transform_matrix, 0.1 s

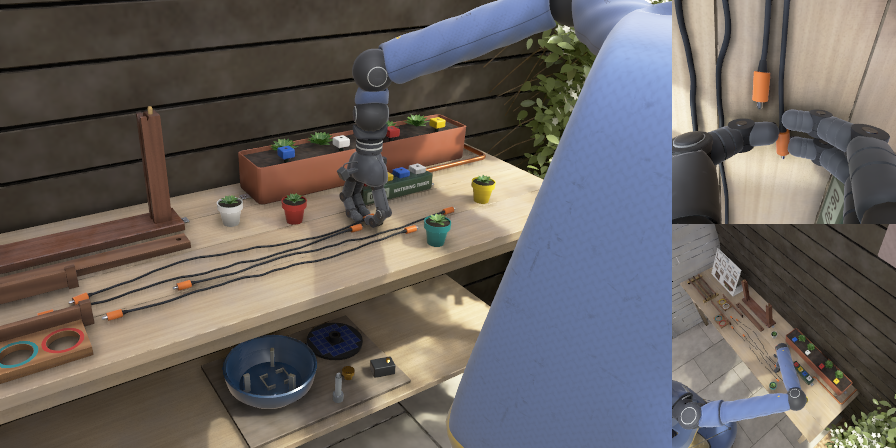R 732 -392 2, 1 1 -100, 98 -21 0, 5, tips 0 -17 157, 15 7 160, -15 15 159. Base. Camera -83 630 687, 59 -66 -47, -74 -67 2
matrix: 0.212 0.977 0.005 0.732 0.977 -0.212 0.008 -0.392 0.008 0.004 -1.000 0.002; gripper: 0.005; thumb: 0.000 -0.017 0.157; index: 0.015 0.007 0.160; middle: -0.015 0.015 0.159
base: 0.000 0.000 0.000

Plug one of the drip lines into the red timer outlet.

matrix: 0.212 0.977 0.004 0.732 0.977 -0.212 0.006 -0.393 0.006 0.002 -1.000 0.013; gripper: 0.000; thumb: 0.000 0.001 0.147; index: 0.015 -0.008 0.151; middle: -0.015 0.000 0.151
